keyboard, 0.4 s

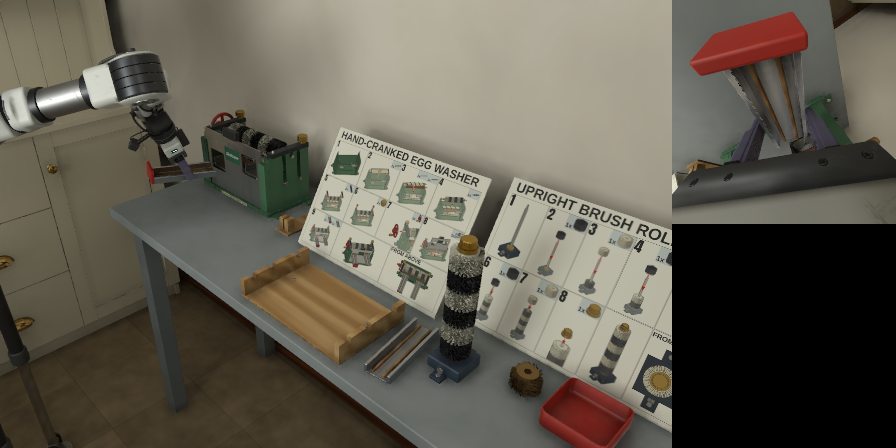R -414 652 1456, 25 92 31, -45 -17 88, 55. Base. Camera 1529, 0 49 87, 100 0 0

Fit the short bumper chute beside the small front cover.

> d9 f5 w6 k5 q15 l8 x15
